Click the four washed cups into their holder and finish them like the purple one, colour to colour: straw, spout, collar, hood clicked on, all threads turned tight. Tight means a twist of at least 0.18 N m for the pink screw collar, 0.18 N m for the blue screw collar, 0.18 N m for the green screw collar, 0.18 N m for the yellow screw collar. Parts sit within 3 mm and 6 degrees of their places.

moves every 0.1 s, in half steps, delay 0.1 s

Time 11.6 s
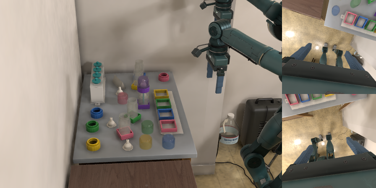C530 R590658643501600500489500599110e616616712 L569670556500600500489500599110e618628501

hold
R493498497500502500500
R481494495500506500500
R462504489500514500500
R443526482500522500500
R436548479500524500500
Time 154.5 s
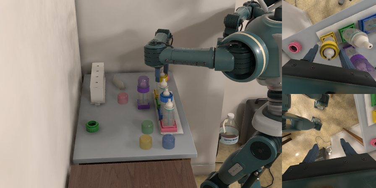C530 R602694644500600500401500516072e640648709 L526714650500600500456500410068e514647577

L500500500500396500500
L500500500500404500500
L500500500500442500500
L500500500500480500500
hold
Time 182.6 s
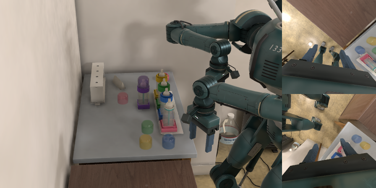C530 R575694572500600500435500424072e539648637 L550694498501600500449500586072e605630448

hold
hold
hold
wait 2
R490492515500496500500
R477486538500490500500
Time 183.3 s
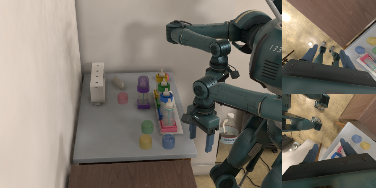C530 R575694572500600500435500424072e539648637 L550694498501600500449500586072e605630448

R460496565500484500500
R448508587502478499500
R441516602502474499500
R443518607500474500500
R446518611500474500500
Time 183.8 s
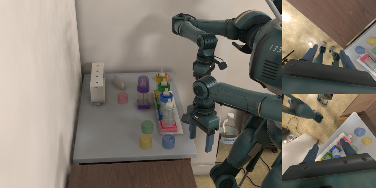C530 R562695593501600500451500413072e554648671 L550695498501600500449500586072e605630448

R446518613502474499500
R449518614502472501500
R453518613501472502500
R457518614500472500500
R460518617502472499500
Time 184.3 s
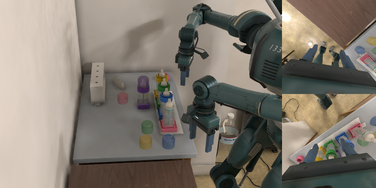C530 R549700621501600500472500404072e577645691 L550694498501600500449500586072e605630448

R464518616502472501500
R466518617501472502500
R471518618500474500500
R473518618500474500500e545492512
R475518619502472499500
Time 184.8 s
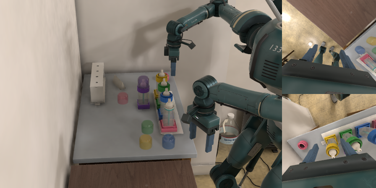C530 R539705653501600499497500400072e597639699 L550694498501600500449500586072e605630448

R479520618502472501500
R484532614500472500500
R485544610500474500500
R489564594502476501500
R493578572502480501500
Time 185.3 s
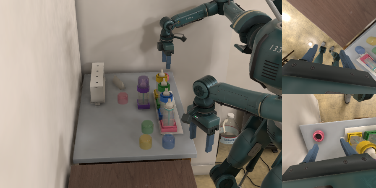C530 R533713686501600499522499402072e603638700 L550694498501600500449500586072e605631448

R495574543500484500500
R497556518500490500500
R499530502
hold
hold
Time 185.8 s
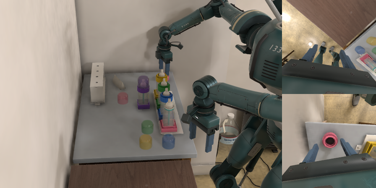C530 R532729697501600500533499406072e598640699 L550694498501600500449500586072e605631448

R500500500
R500504500
R499516496
R498528492
R499536496
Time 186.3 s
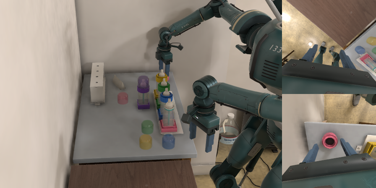C530 R532731696501600500533500406072e598640699 L550694498501600500449500586072e605631448

R500536500501500502500
R500524500
hold
hold
hold
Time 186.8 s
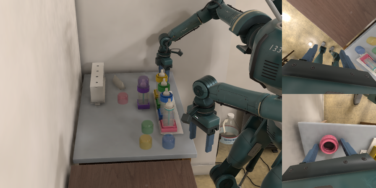C530 R532738696500600500533500406072e595642698 L550694498501600500449500586072e605631448

R500500500500500500481
hold
hold
hold
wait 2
R500486500500496500496
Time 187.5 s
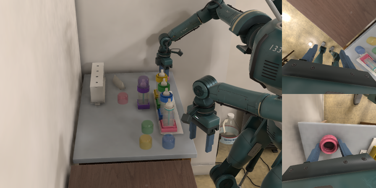C530 R532738696500600500533500406056e595642698 L550694498501600500449500586072e605631448

R499462498500490500500
R500434492500478500500
R500408479499462498500
R502396462499446498500e533490507
R500398442500434500500e524498504
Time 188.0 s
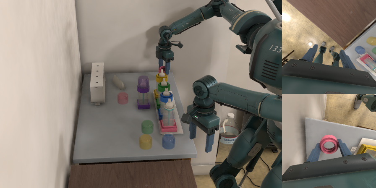C530 R532724693500600500549500413056e600638699 L550694498501600500449500586072e605631448

R499410421499426498500e507504502
R499424407499418498500
R498440395499414498500
R497452387499412498500
R497464385498412501500
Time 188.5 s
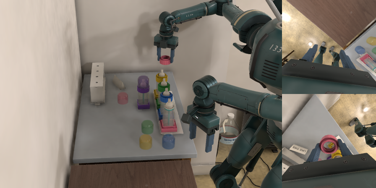C530 R532701671501600501595500469056e601639699 L550694498501600500449500586072e605630448

R498472380498408501500
R497480378499408498500
R497486378499408498500
R497492378498408501500
R499494378498408501500
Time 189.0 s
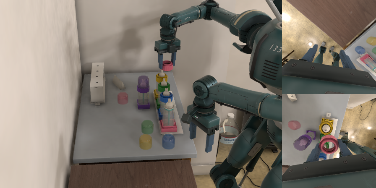C530 R532693638501600501585499553056e582643693 L550695498501600500449500586072e605630448

R499496378500406500500e407510437
R497496378500408500500e412506429
R497494378500408500500e415506418
R499496378499408498500
R498504388498414501500
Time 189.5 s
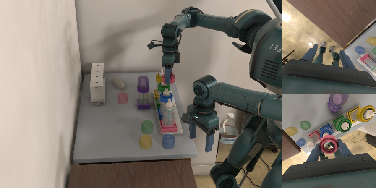C530 R531692601501600501502499600056e552646668 L550695498501600500449500586072e605630448

R499518407498426501500
R501536435500446500500
R499548467500468500500
R499552490498486501500
R500552500498496501500
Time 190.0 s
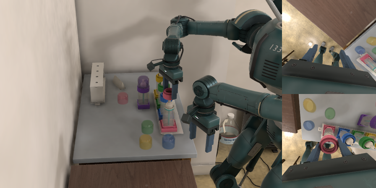C530 R531700583501600501451500587056e546651656 L550695498501600500449500586072e605630448

R501540502
R500518500
R500504500
hold
hold
R498506501
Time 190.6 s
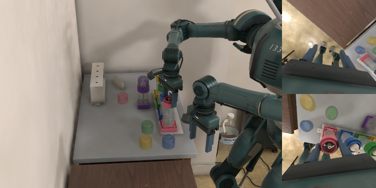C530 R531707583501600500451500587056e546654656 L550694498501600500449500586072e605630448

R499514502
R499520502
R500520500
R500520500
R500518500
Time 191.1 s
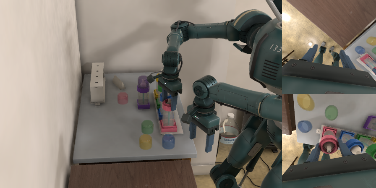C530 R531711583501600500451500587056e547655656 L550694498501600500449500586072e605630448

R500510500
hold
hold
R500504500500544500500
R500504500500590500500
R500504500500608500500
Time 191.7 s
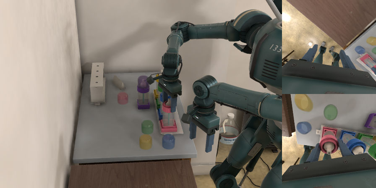C530 R531713583501600500462501593056e547657656 L550694498501600500449500586072e605630448

R500504500500608500500
R500504500500608500500e499502498
R500504500500610500500
R500506500500610500500
R500506500500608500500
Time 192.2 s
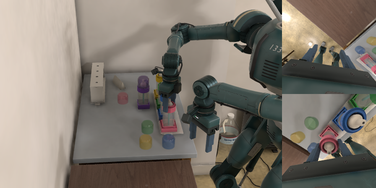C530 R531713583501600500560500580056e547658656 L550695498501600500449500586072e605631448

R500506500500610500500
R500506500500608500500
R500506500499608498500
R500506500499610498500
R500506500500608500500
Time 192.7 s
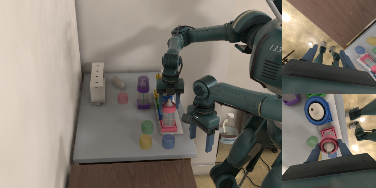C530 R531713583500600500600500490056e548662656 L550694498501600500449500586072e605630448

R500506500500610500500
R500506500499610498500
R500506500499610498500
R500506500500610500500
R500506500500610500500
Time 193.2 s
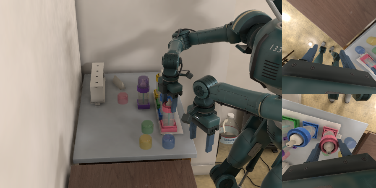C530 R531713583500600500534500406056e549666655 L550694498501600500449500586072e605630448

R500506500500610500500
R500506500500608500500
R500506500500610500500e504512499
R500506500500610500500
R500506500500610500500
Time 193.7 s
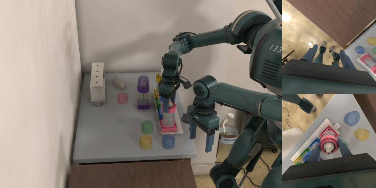C530 R531713583501600500445501417056e550669654 L550694498501600500449500586072e605631448

R500506500500600500500
R500506500500564500500
hold
hold
hold
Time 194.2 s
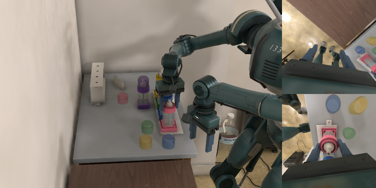C530 R531713583501600500404501471056e551672654 L550694498501600500449500586072e605631448

R500504500500502500512
R500504500500494500500
R500502500500456500500
R500498500500418500500
R500498500498402501500
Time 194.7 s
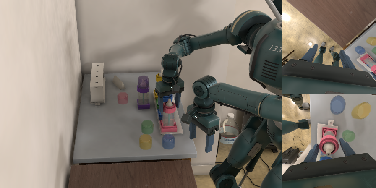C530 R531714583501600501413501450068e551672654 L550694498501600500449500586072e605631448

R500500500498398501500
R500500500500398500500
R500500500500398500500
R500500500500396500500
R500500500500396500500
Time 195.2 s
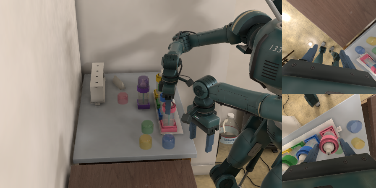C530 R531714583501600500492500400068e549668655 L550694498501600500449500586072e605631448

R500500500500398500500
R500500500500400500500
R500498500500398500500
R500500500500396500500
R500500500500398500500
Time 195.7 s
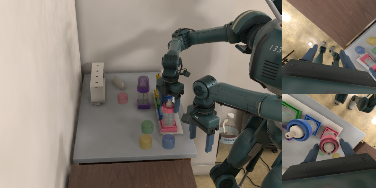C530 R531714583501600500579500438068e548664655 L550694498501600500449500586072e605631448

R500500500500398500500
R500500500500398500500
R500500500500398500500
R500500500500398500500
R500500500500398500500
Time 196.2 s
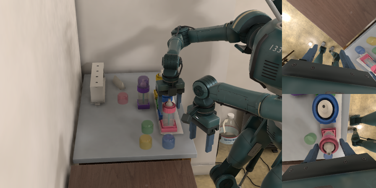C530 R531714583500600500595500531068e548661656 L550694498501600500449500586072e605631448

R500500500500398500500
R500500500499398498500
R500500500500396500500
R498500501500398500500
R500500500500398500500e496482499
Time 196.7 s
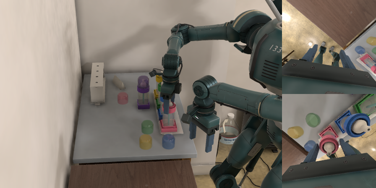C530 R531714583501600500518500598068e547658656 L550694498501600500449500586072e605631448

R500500500500396500500
R500498500500398500500
R500500500500406500500
R500500500500442500500
R500500500500480500500
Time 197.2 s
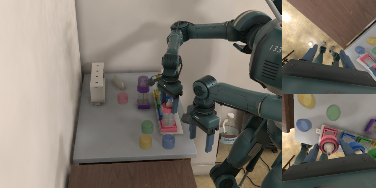C530 R531714583501600500441501581068e546656656 L550694498501600500449500586072e605631448

hold
hold
R500500500500500500485
hold
hold
hold
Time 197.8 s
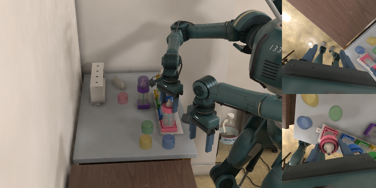C530 R531713583501600500437501578056e546655656 L550694498501600500449500586072e605631448

R500502500500526500500
R500502500500568500496
R500502500500598500500
R500504500500606500500
R500504500500608500500
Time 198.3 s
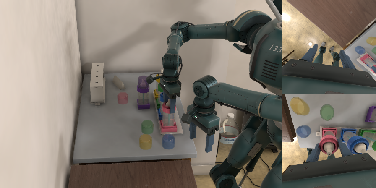C530 R531714583501600500477500597056e547657656 L550694498501600500449500586072e605631448

R500504500500608500500
R500504500500608500500
R500504500500606500500
R500504500500606500500
R500504500500608500500
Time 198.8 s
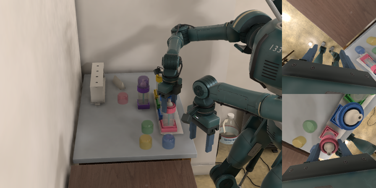C530 R531714583500600500571500570056e547660656 L550694498501600500449500586072e605631448

R500504500500608500500
R500504500500608500500
R500504500500608500500e502508499
R500504500500608500500
R500504500500606500500
